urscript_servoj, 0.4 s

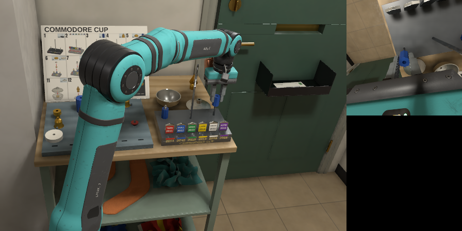R joints 34 13 91 0 76 -50, 658 -405 894, -1 0 -100, -27 96 0, 24. Camera -502 -244 1590, 82 0 -57, 5 -100 8
servoj([0.5963, 0.2239, 1.5897, -0.0015, 1.3298, -0.8713])
rq_move(199)

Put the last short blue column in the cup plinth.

servoj([0.5968, 0.2352, 1.6410, -0.0014, 1.2670, -0.8717])
rq_move(254)
